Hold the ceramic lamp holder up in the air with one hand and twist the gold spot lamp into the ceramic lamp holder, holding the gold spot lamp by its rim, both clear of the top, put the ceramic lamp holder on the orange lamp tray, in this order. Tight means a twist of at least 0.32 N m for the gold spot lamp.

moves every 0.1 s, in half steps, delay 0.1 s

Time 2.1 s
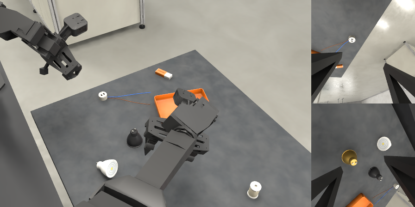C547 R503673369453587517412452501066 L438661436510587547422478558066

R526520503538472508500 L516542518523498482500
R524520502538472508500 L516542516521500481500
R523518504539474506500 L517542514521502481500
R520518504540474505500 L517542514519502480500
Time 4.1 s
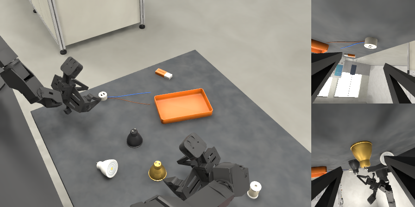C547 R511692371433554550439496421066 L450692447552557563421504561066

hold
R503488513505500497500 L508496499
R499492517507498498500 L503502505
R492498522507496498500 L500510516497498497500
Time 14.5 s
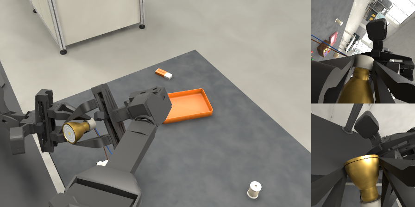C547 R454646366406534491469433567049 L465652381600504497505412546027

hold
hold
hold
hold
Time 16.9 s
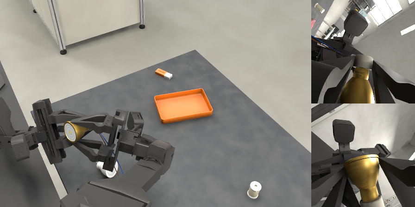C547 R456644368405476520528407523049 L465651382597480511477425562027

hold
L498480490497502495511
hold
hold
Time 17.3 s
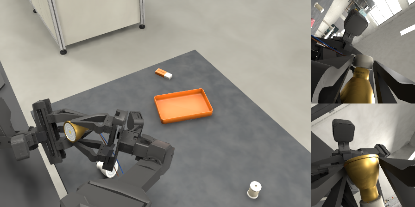C547 R456644368405476520529407523049 L465651382597479511477425562038

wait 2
R498478499504500498500 L501468496
R501462498505498491500 L503454503497504495500
R500458497500496482500 L503448505498506499500
R500456497496494476500 L504446508500508500500
R497454495495492472500 L502446510500508503500
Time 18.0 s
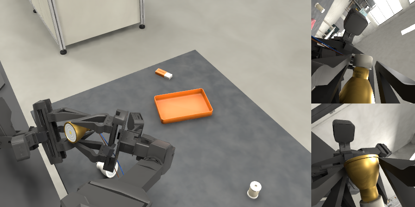C547 R456645368404480520525407528049 L466651382598481509479423561038

R494454495493490471500 L501450508500510503500
R494458495490490471500 L502456507502510504500
R493458496490490471500 L501456506503510503500
R493458496492490472500 L501458506502510501500
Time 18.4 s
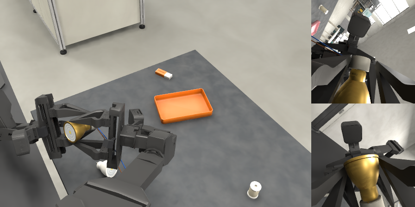C547 R455645368401494515511409540049 L467650382599485504486421559038

R493458496496492476500 L501458506500508500500
R494458495500494482500 L501456506498506499500
R494456495503494484500 L499456504498504499500
R494456495
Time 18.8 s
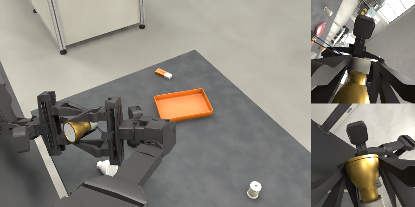C547 R455645367401506510499413549049 L467650382599489499492418557038

hold
hold
hold
hold
R496462492508498499500 L496468499495502496500
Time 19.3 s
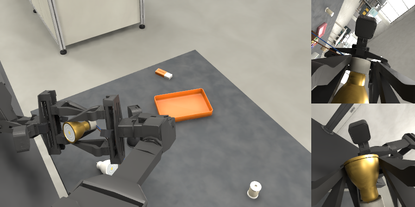C547 R455645367401508509497414550049 L467650382600490499493418556038

R495470491507496501500 L494478495497502500500
L494480495
R496472492
R497474495506498499500
R497474495 L496474499495500496500
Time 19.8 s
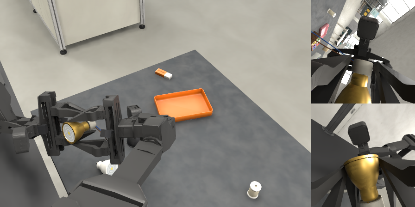C547 R454645367401508508497414551049 L467651382600492498494417556038

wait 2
L498472499495500496462
hold
L498472499
hold
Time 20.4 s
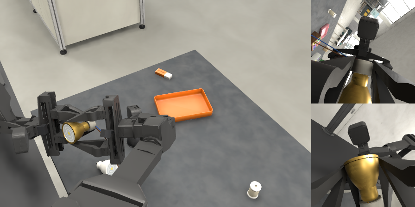C547 R454645367401508508497414551049 L467651382600492498494417556027

hold
hold
R500480497507502504500 L500476497495500493500
R503486500509504508500 L499480494
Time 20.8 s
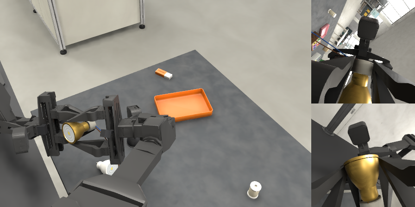C547 R454645367401508508497414551049 L467651382600492498494417556027

R504488501514506514500 L501480493493500489500
R504490501517508517500 L502480494492498488500
R506490502519508518500 L502480494489498488500
R506490502517508517500 L501480496489498488500
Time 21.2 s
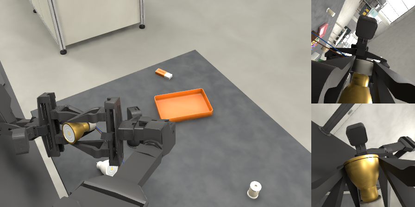C547 R454645367401501511504411546049 L467652382599490500492418557027

R504490501514506514500 L499478494
R504488501512506510500 L498478493492500491500
hold
hold
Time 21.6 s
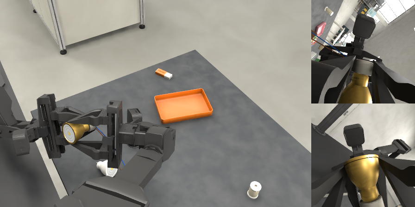C547 R455645367401496513509410542049 L467652382599488501489419558027

hold
L501478493
R506490499508504506500 L501480493494500492500
R506490499509504510500 L499482494
R507490501517508517500 L499482494492498488500
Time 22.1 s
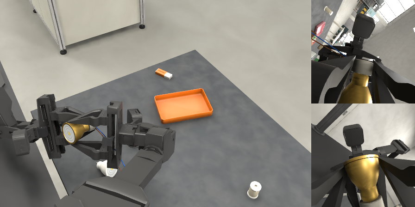C547 R455645367401494514511409540049 L467652382599487501489420558027

R507488501522510521500 L499480494490498487500
R504488501525512523500 L499480494489498485500
R502488501523510522500 L499478494487498487500
R502488501519508518500 L501478493489498488500
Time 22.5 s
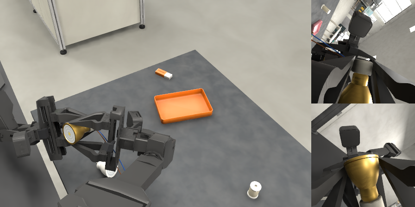C547 R455645367403483517522407531049 L467652382598483503484422560027

R500488500514506514500 L501478493491498490500
hold
hold
hold
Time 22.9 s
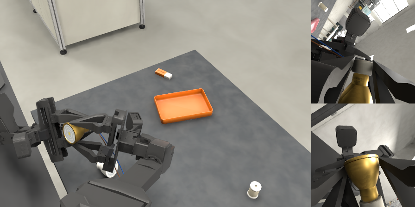C547 R455645367404477518527407527049 L467652382598481505482423561027

L499478494494502495511
hold
hold
hold
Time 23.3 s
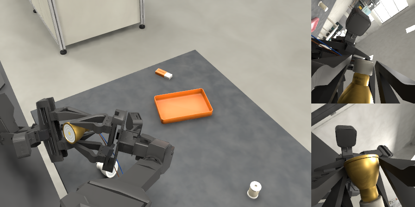C547 R455644367404477518527407526049 L467652382598481505482424562038

hold
L494468498499502502500
L488460498502504507500
L486456498504506514500
L484450497504508514500
L485452496501508511500
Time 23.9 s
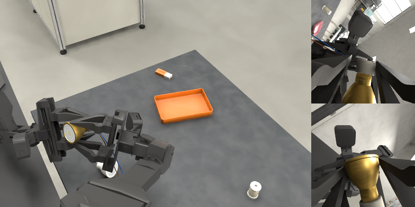C547 R455644367404477518527407526049 L466652381599487502488420559038

L487458497501506508500
hold
hold
hold
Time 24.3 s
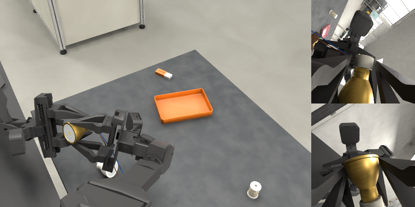C547 R455644367404477518528407526049 L465652381600494499495417556038

hold
L494458501494500495462
hold
hold
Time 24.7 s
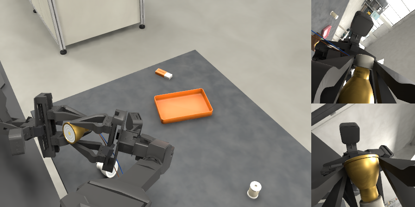C547 R455645367404477518527408526049 L465652381600495500496417556027

hold
hold
hold
hold
R500490500504500501517
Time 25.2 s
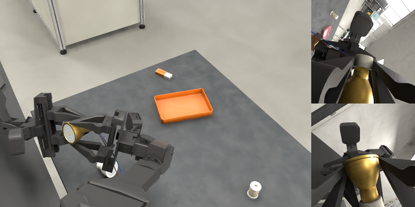C547 R455645367404477518528408526049 L465652381600495500496417556027

hold
hold
L497458500492502494500
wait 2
R504486498504502501500
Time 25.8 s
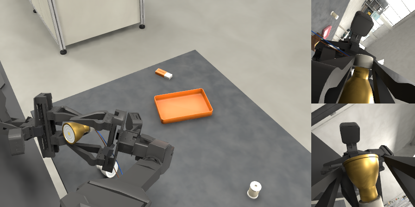C547 R455645367404477518528408526066 L465652381600495500496417556027

R512474495507504501500
R526466490507510501500
R545466483504514501500
R563470474500520503500 L499454504492500494500
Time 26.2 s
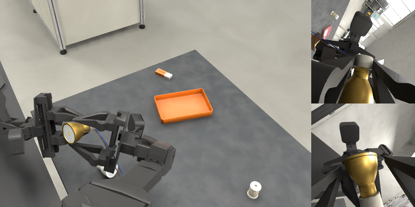C547 R458645367405476522529408527066 L465652381600495499496417556027

R579472459496526505500 L505450512487496497500
R582478446494528508500 L518450523482490503500
R574476439494528508500 L540468530477482512500
R559474442495524506500 L564480535470478517500
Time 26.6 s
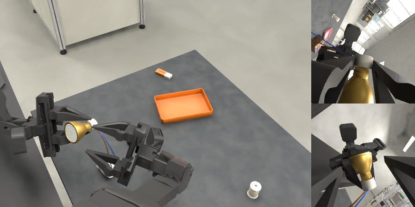C547 R470646361410474536537412529066 L467653383600500504498419559027

R540470452496518505500 L583484538463474519500
R525470464500512503500 L596494541461472519500
R512470476 L606498544458472517500
L615496546456474513500
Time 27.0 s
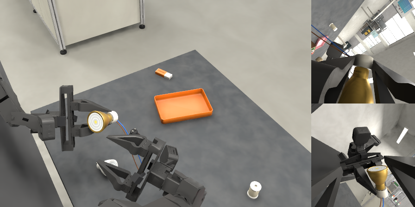C547 R475646356414473544542415530066 L480654389598514517497431572027

R500470490507502498500 L621498548454476511500
L627500551454478509500
L627502554452480507500
L627504556451482503500
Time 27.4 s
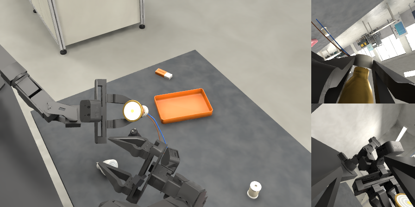C547 R476646355415473545543415530066 L498657396593526524492449585027

L628508559450484500500
L625512559449486499500
L622516563450488498500
L618520564449492496500
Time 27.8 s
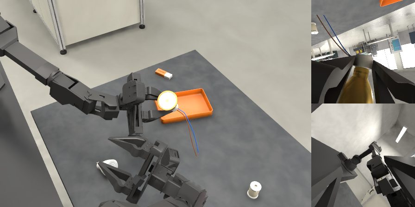C547 R476646355415473545543415530066 L516663405591535524486471595027

L607526568447494495500
L595530571444496495500
L576534574446496497500
L557530576447496498500
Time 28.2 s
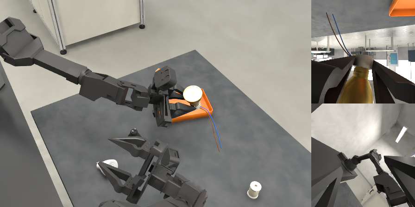C547 R476646355415473545543415530066 L531672416589542516483498598027

L533514579452496502500
L512500583461496504500
L489504582474494510500
L473498576487492510500
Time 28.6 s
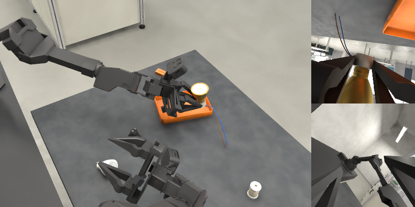C547 R476646355415473545543415530066 L533685428585551509479517596027

L465470564494492508500
L467450553499494504500
L473438542500494500500
L480432533500496497500
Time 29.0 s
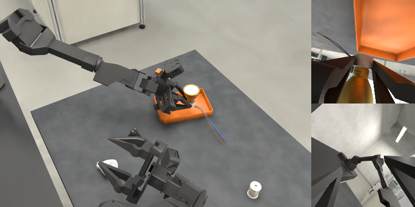C547 R476646355415473545543415530066 L526693437579560512473515595027

hold
L501422511
hold
hold
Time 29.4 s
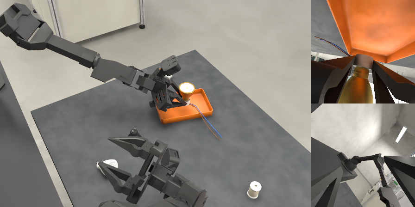C547 R476646355415473545543415530066 L524694440577562514472514595027

hold
L506422505
L502430510500502484500
L498462514502502488500
L496494517502502491500
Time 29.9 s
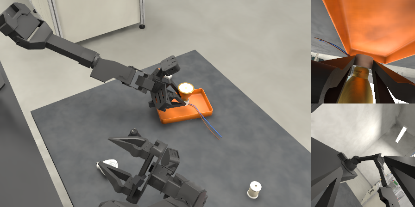C547 R476646355415473545543415530066 L523695441577562514472514595027

L498506514
L501510508501502493500
L506506505501502493500
L510504500
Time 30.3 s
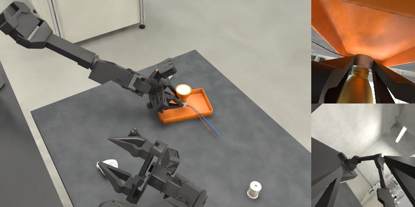C547 R476646355415473545543415530066 L522698443579560514472514595027

L510500500
L511496499499502494500
hold
hold
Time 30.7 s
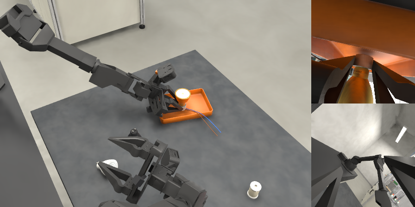C547 R476646355415473545543415530066 L522703443578561514473514595027

hold
L513472500
hold
hold
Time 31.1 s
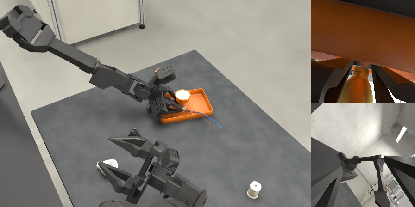C547 R476646355415473545543415530066 L522703443579560513473514595027

L513462500
L513454500499500492513
L513452500
hold
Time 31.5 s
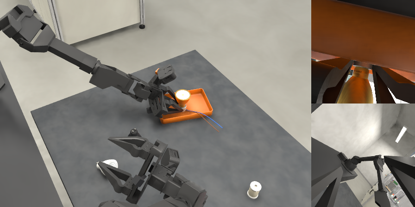C547 R476646355415473545543415530066 L522703443579560513473514595040

hold
L511448499
L507430495499502489500
L500408490
L489392488
L482376485499504489500
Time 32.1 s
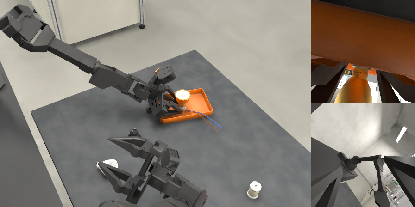C547 R476646355415473545543415530066 L521702443578561514473513595040

L467364486
L456356487499504489500
L450348485497504487500
L450344485497504485500
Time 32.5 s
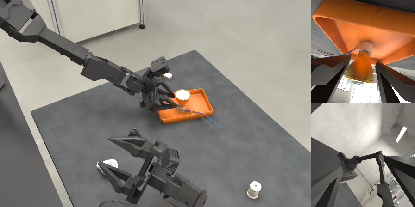C547 R476646355415473545543415530066 L515692441578561512474513596040

L456352487
L465366489497502485500
L475384492497502485500
L483402496
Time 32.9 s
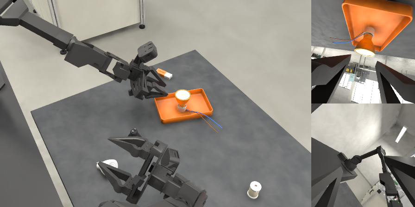C547 R476646355415473545543415530066 L508679440580559511476515596040

L490418497
hold
hold
hold
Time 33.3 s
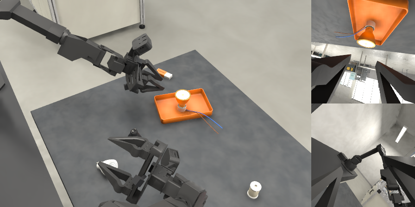C547 R476646355415473545543415530066 L506674440581558510477515596040

hold
hold
hold
hold
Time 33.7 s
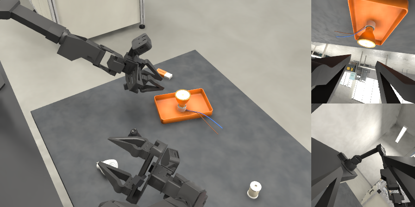C547 R476646355415473545543415530066 L506674440581558510477515596040

hold
hold
hold
hold
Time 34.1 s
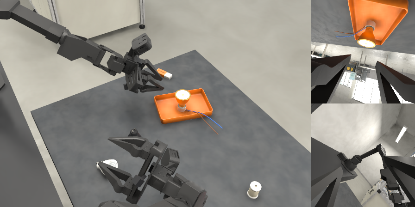C547 R476646355415473545543415530066 L506674440581558510477515596040

done
